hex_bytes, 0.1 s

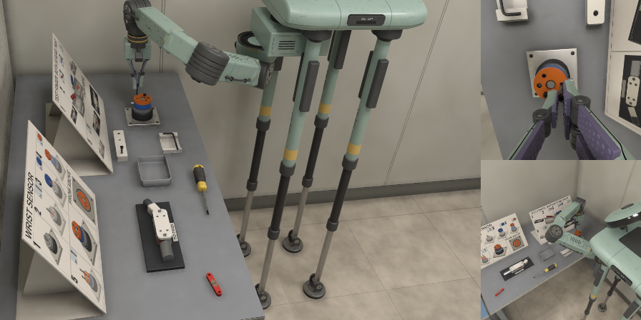R -233 933 1661, 0 100 0, -98 0 -19, 5. Base. Camera 1075, 7 59 81, 99 -11 0

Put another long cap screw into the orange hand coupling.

800801827800800800FFF800800800
